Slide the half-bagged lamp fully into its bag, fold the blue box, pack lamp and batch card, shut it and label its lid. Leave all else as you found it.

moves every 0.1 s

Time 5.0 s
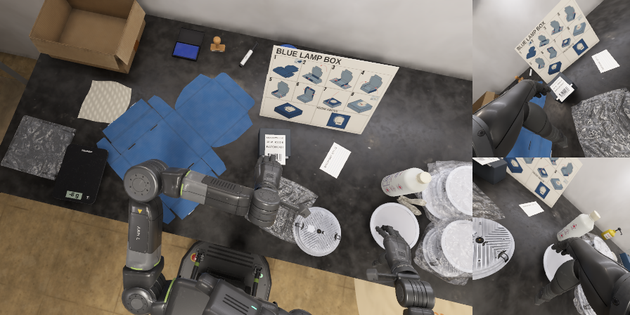C577 R618750234500600500525500597096t515488623i521606624m504606625r487607622l472604602e600680136 L527725286500600500475500403096t515512623i521394624m504394625r487393622l472396602e441685278

R498499499 L498500499
R498499499 B497498501
B490494501
L499499498 B479487502
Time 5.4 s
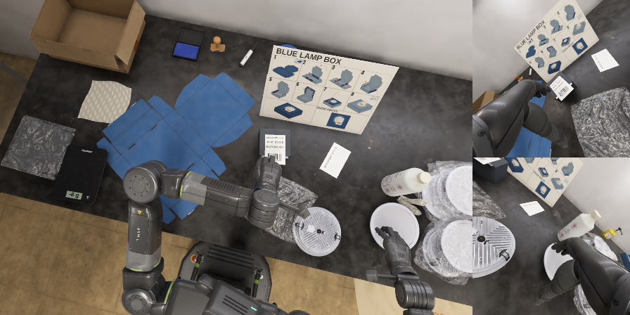C577 R618751233500600499524501597096t515488623i521606624m504606625r487607622l472604602e600680134 L526725284500600500475499403096t515512623i521394624m504394625r487393622l472396602e441685277

B468481502
R502499496 B458476503
B450472503
B444468504
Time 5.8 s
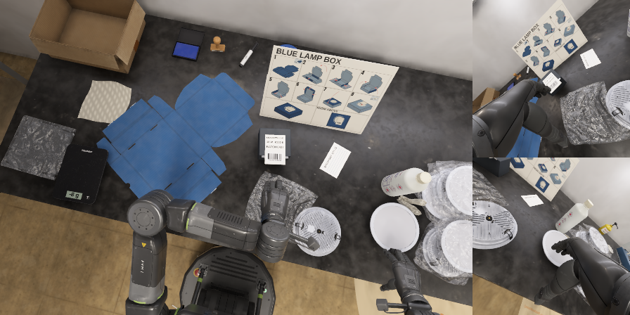C577 R623750213500600500524500597096t515488623i521606624m504606625r487607622l472604602e606681118 L532724263500600500476500403096t515512623i521394624m504394625r487393622l472396602e447684259

B441466504
B440465505
B441467505
B445469505
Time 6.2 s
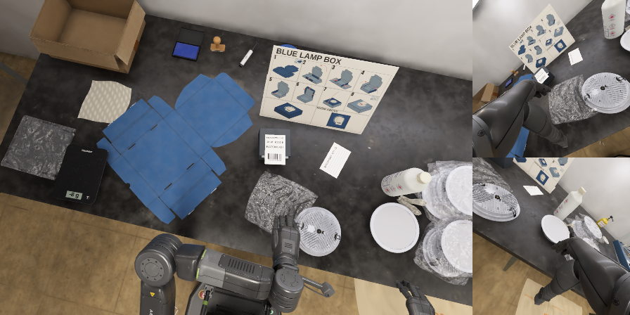C577 R630750188500600500522500597096t515488623i521606624m504606625r487607622l472604602e615680093 L538725237500600500477500403096t515512623i521394624m504394625r487393622l472396602e453685232

B450472504
B459476503
B467481502
B478487501
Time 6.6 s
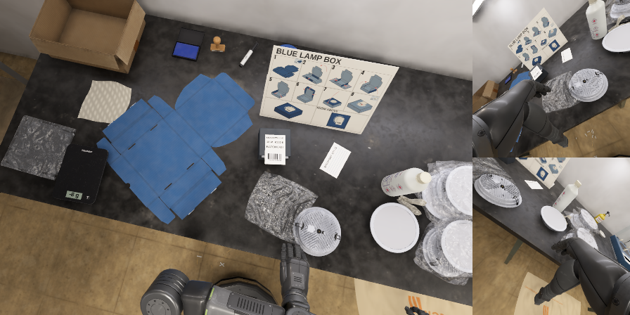C577 R636750170499600500522500598096t515488623i521606624m504606625r487607622l472604602e621681074 L543724219500600501478500402096t515512623i521394624m504394625r487393622l472396602e458685211

B489493500
hold
hold
hold
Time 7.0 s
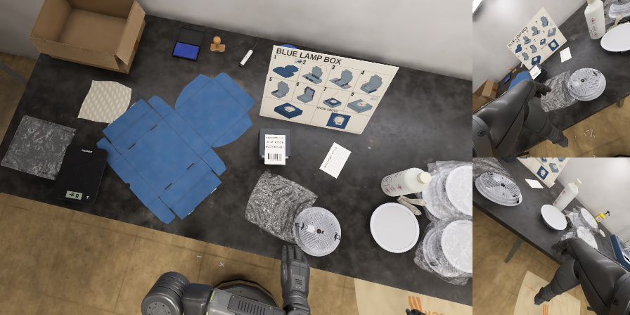C577 R636751170500600500522500598096t515488623i521606624m504606625r487607622l472604602e622680072 L543725219500600500478500402096t515512623i521394624m504394625r487393622l472396602e459685208

hold
hold
hold
hold
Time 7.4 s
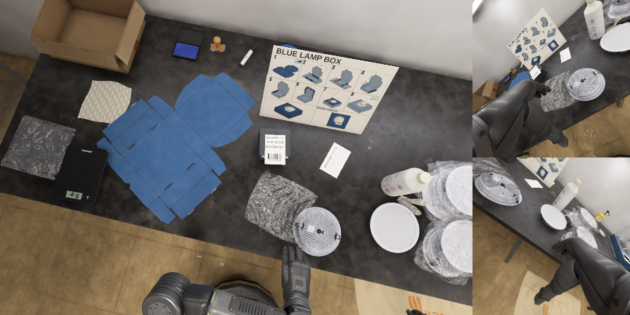C577 R636751169500600500522500598096t515488623i521606624m504606625r487607622l472604602e622681071 L543725218500600500478500402096t515512623i521394624m504394625r487393622l472396602e460685208

hold
hold
L500500499
L501501497498501498500
L503503495496502497500
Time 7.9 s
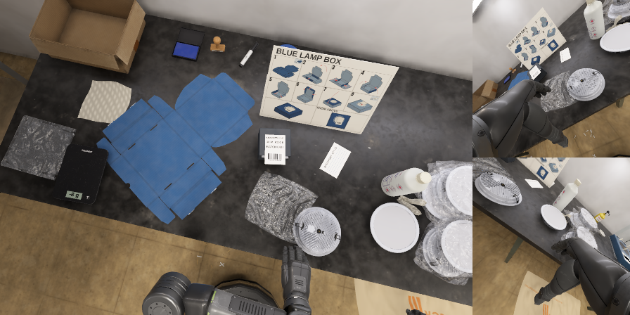C577 R636751170500600500522500598096t515488623i521606624m504606625r487607622l472604602e622681071 L544725218500600499478499402096t515512623i521394624m504394625r487393622l472396602e460685208

L505505493493503495500e497504502
L508506491491504494500e498504502
L510507488489505492500e497504502
L512507485488505490500e495506503
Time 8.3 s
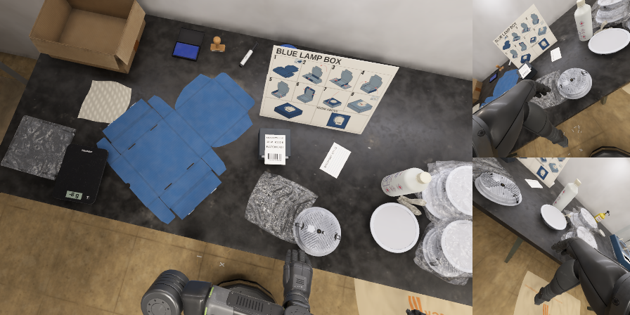C577 R636750170500600500522500598096t515488623i521606624m504606625r487607622l472604602e622681071 L547728214508599488473490404096t515512623i521394624m504394625r487393622l472396602e458687209

L513506483485505488500e492508504
L514504481483505486500e491511505
L516501479481506484500e491513506
L517499477479505483500e490515506
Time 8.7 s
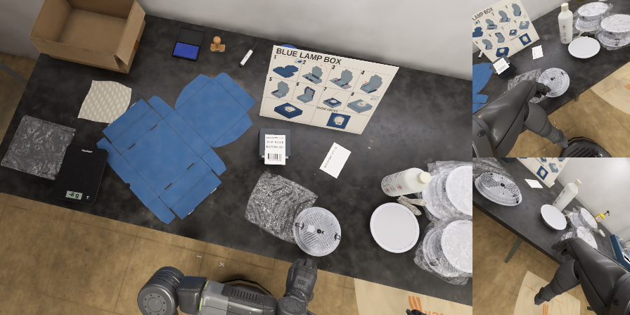C577 R636751170500600500522500598096t515488623i521606624m504606625r487607622l472604602e622680071 L554730206523591466463476410096t515512623i521394624m504394625r487393622l472396602e455691211

L518493476477504481500e490516506
L518487477476503479500e489515505
L517481479475501477500e486516505
L516473483473499475500e486516504
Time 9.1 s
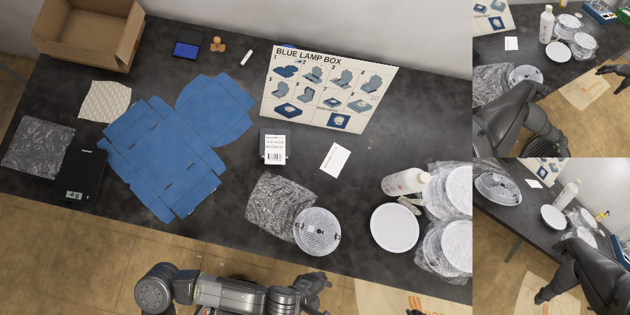C577 R636751170500600500522500598096t515488623i521606624m504606625r487607622l472604602e622681071 L562726197541570442451463421096t515512623i521394624m504394625r487393622l472396602e450697213

L513469489471497474500e485521505
L511462498470495472500e485521504
L507459508469492471500e484521503
L502454518468490471500e483520502
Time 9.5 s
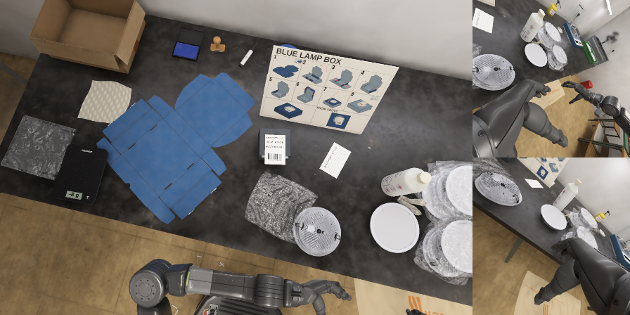C577 R636751170500600500522500598096t515488623i521606624m504606625r487607622l472604602e622681071 L568709194564518425438454436096t515512623i521394624m504394625r487393622l472396602e444705215

L496454530467487471500e482521501
L490457542467484471500e483523501
L482460555467480471500
L474470565466477473500
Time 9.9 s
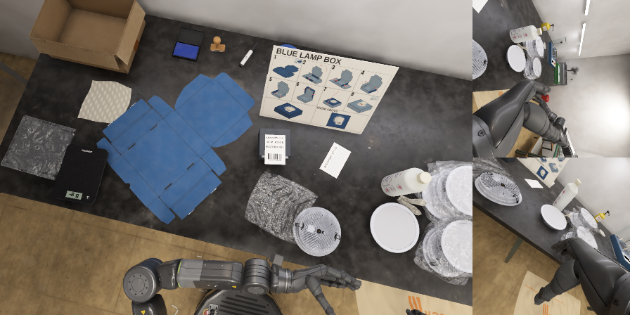C577 R636751170500600500522500598096t515488623i521606624m504606625r487607622l472604602e622681071 L566690210573460445432454443096t515512623i521394624m504394625r487393622l472396602e437713215

L466479574466474474500e481520497
L458492579466472476500e482520496
L450507583466470478500e482522495
L441519584464469479500e483520495
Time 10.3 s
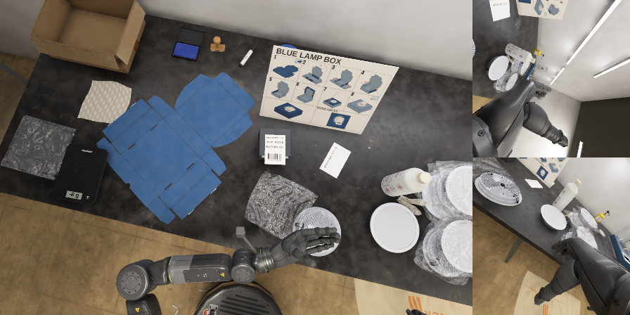C577 R636751170500600500522500598096t515488623i521606624m504606625r487607622l472604602e622681071 L550684243564423500437449441096t515512623i521394624m504394625r487393622l472396602e430721213

L439527579457471477500e487515496
L448526568449480471500e495507498
L465520551447489464500e505498501
L479517536449495461500e510494503
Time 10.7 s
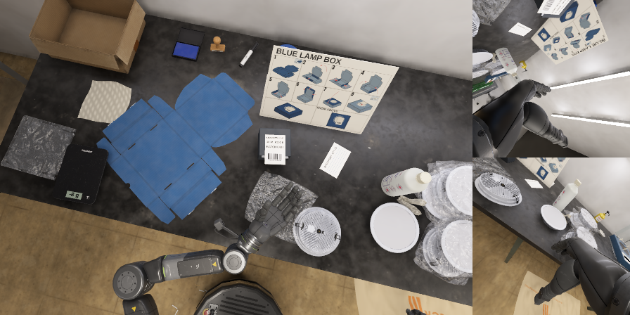C577 R636750170500600500522500598096t515488623i521606624m504606625r487607622l472604602e622680071 L528694273526428564431440460096t515512623i521394624m504394625r487393622l472396602e427725212

L486519525452496460500e511493504
L488521518454495461500e510493504
L488524513455492462500e510494503
L487528509457489464500e508495502
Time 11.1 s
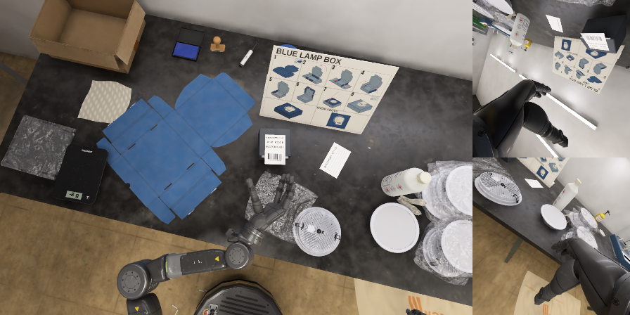C577 R636751170500600500522500598096t515488623i521606624m504606625r487607622l472604602e622681071 L522705283492476597407467484096t515512623i521394624m504394625r487393622l472396602e431723213

L483534507457486465500e505497501
L479539504458483468500e502500501
L477538500460481470500e499501500
L479535495462480473500e499501500
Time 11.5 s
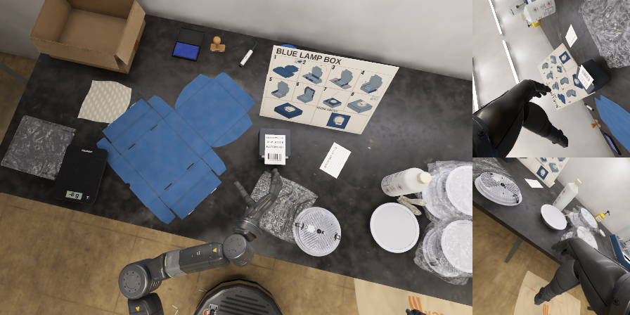C577 R636751170500600500522500598096t515488623i521606624m504606625r487607622l472604602e622681071 L514722284474539589404500472096t515512623i521394624m504394625r487393622l472396602e432722214

L482530490465481475500e500501500
L486526487468482479500e499501500
L488522486471482481500e500500500
L490519485474483484500e499500500
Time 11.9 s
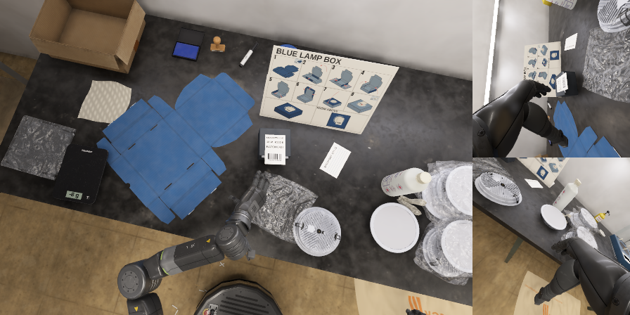C577 R636751170500600500522500598096t515488623i521606624m504606625r487607622l472604602e622681071 L508735279475580555416510447096t515512623i521394624m504394625r487393622l472396602e431723214

L491515485477485487500e499501499
L491513486480487490500e498502499
L492509487483489492500e498501499
L493508489486491494500
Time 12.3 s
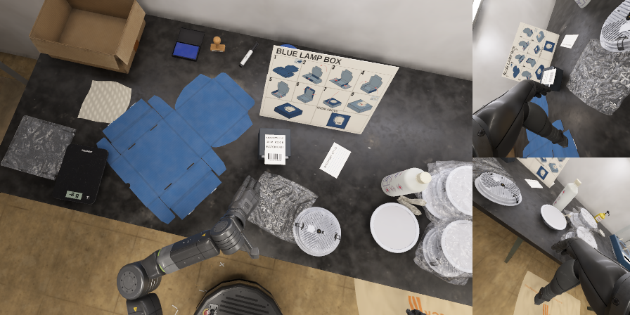C577 R636751170500600500522500598096t515488623i521606624m504606625r487607622l472604602e622681071 L506742272481595525429504430096t515512623i521394624m504394625r487393622l472396602e430723213

L495505492490493496500
L496503494493495497500
hold
hold
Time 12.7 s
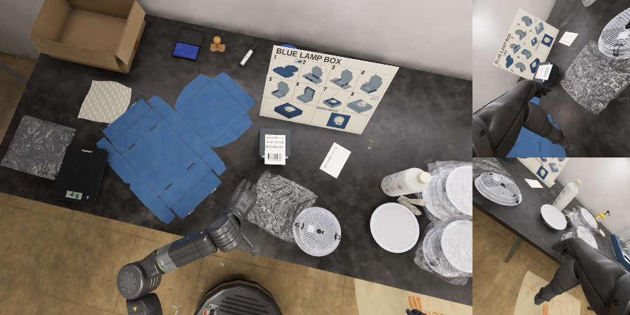C577 R636751170500600500522500598096t515488623i521606624m504606625r487607622l472604602e622681071 L505743269484598513434500425096t515512623i521394624m504394625r487393622l472396602e430724213

hold
hold
hold
L498498499
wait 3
Re502505498
Re505513495
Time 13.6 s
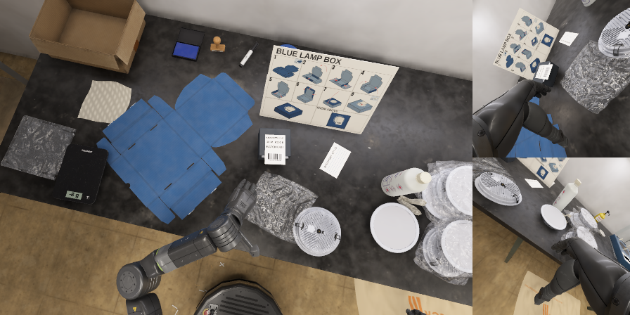C577 R636751170500600500522500598096t515488623i521606624m504606625r487607622l472604602e623681071 L504743269484598513434500425096t515512623i521394624m504394625r487393622l472396602e430724213

Re508521494
Re509524493
Re509525494
R496499505500498500500t500504501i500497501m500496500r500496500l500497502e512524500
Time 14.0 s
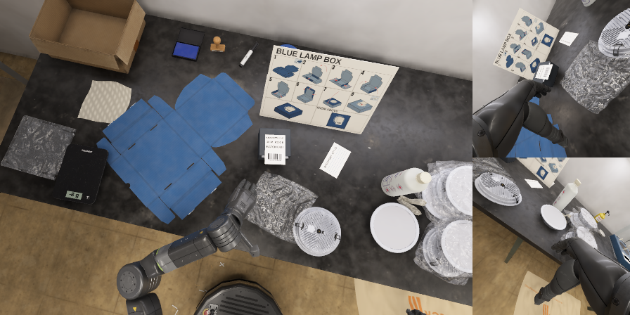C577 R636751170500600500522500598096t515488623i521606624m504606625r487607622l472604602e626690069 L504743269484598513434500425096t515512623i521394624m504394625r487393622l472396602e430724213

R488501521500493500500t500509501i500491501m500491500r500491500l500493504e521525517
R481502538500488500500t500511501i500489501m500488500r500488500l500491504
R476503548500485500500t500513500i500488500m500488500r500488500l501491504
R476503549500485500500t500512500i500489500m500488500r500488500l501492503
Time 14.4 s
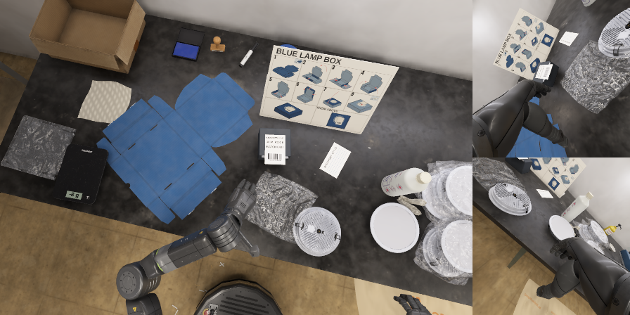C577 R629752184499600500506500600075t515502624i521592625m504593625r488593622l472594607e636701080 L504743269484598514434500425096t515512623i521394624m504394625r487393622l472396602e430724213

R476503548500485499500t500512500i500489500m500488500r500488500l500491502
R476502547501485499500t500514500i500489500m500488500r500488500l500488502
R476502547501485500500t500512500i500489500m500488500r500488500l500487501
R476502547501485500500t500504500i500499500m500499500r500495500l500495500
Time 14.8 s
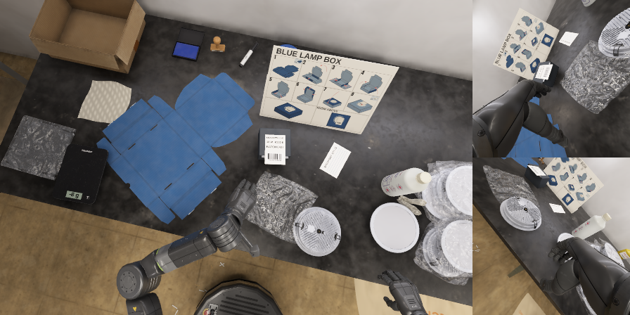C577 R620753203499600500485500599046t515517624i521578626m504578625r488578622l472580610e644727105 L504743269484598514434500425096t515512623i521394624m504394625r487393622l472396602e430724213

R475503548500485500500t500498500i500499500m500499500r500499500
R474503548500484500500t500502500i500496500m500497500r500498500l500498500 L498499499
R474503548500484500500t500508499i500494499m500496499l500497500
R475502547501485499500t499500500i500499500m500499500r500499500l500499500
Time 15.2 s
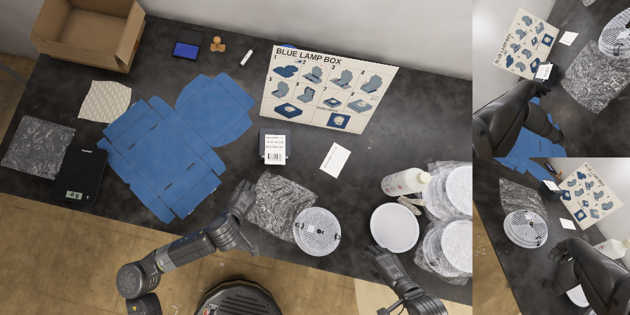C577 R611755222499600499465501594040t515520624i521575625m504576625r488576622l472577609e639741131 L504743269484598513434500425096t515512623i521394624m504394625r487393622l472396602e429724213

R476502547501485499500t500501500i500499500m500499500r500499500l500499500
R476502547501485500500t501509499i500494500m500496500
R476503547500485500500t500501500i500498500m500498500
R476503547501485500500
